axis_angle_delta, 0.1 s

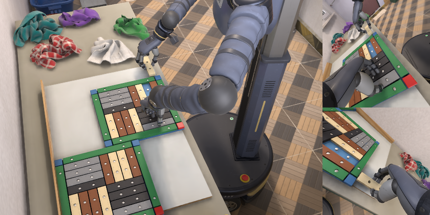R 377 -70 783, -1 0 -100, 96 28 -1, 22, tips 15 29 124, 24 65 125, 6 65 125, -10 40 62, -21 40 56. L 347 236 781, -3 9 -100, -28 95 10, 32, tips 15 -21 124, 23 -67 123, 6 -69 124, -10 -41 65, -22 -40 58. Base. Camera 363 1127 1810, -2 -68 -74, -100 3 0

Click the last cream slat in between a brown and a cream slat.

right position: 0.2 0.5 1.6; rotation: -0.69 0.72 -0.02 0.3; gripper: 0.7; thumb: 0.3 2.5 -0.9; index: -0.2 -1.3 -0.4; middle: 0.0 -1.3 -0.5; ring: 0.0 0.0 -0.3; little: 0.0 0.0 -0.2
left position: -0.2 0.6 -1.9; rotation: 0.85 0.51 -0.08 1.4; gripper: 3.7; thumb: 0.0 0.0 0.0; index: 0.1 -0.6 0.2; middle: 0.0 -0.4 0.2; ring: 0.0 0.1 0.1; little: 0.0 0.0 0.1
base: 0.0 0.0 0.0
